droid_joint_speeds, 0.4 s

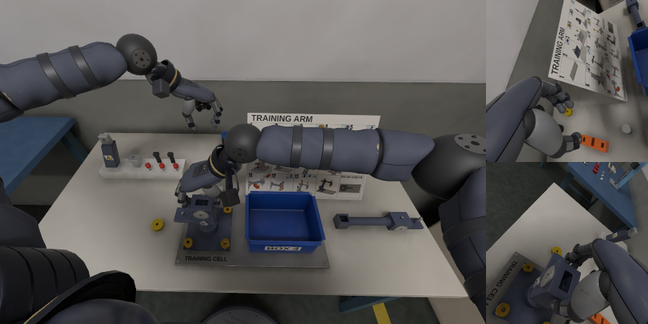R joints 88 -2 -97 94 96 -47 -14, 339 211 199, 0 0 -100, -29 96 0, 50, tips 15 14 124, 24 79 125, 7 79 125, -10 43 56, -22 42 51. L joints 107 71 -102 107 103 -55 -11, 521 280 294, 0 0 -100, -71 71 0, 38, tips 15 -20 124, 24 -74 125, 6 -74 125, -10 -40 66, -21 -39 60. Torso joints 702. Base. Head 19 48. Camera 125 27 651, 63 22 -75, 33 -94 0

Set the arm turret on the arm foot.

[-0.21, -0.07, 0.09, -0.20, -0.10, -0.14, -0.17, 0.63, 0.000, 0.000, 0.000, 0.000, 0.000, 0.000, 0.000, 0.000, 0.000, 0.000, 0.000, 0.000, 0.000, 0.000, 0.000, 0.00, 0.00, 0.00, 0.00, 0.00, 0.00, -0.01, 0.60, 0.000, 0.000, 0.000, 0.000, 0.000, 0.000, 0.000, 0.000, 0.000, 0.000, 0.000, 0.000, 0.000, 0.000, 0.000, 0.001, 0.000, 0.000, 0.000, 0.00, 0.00]
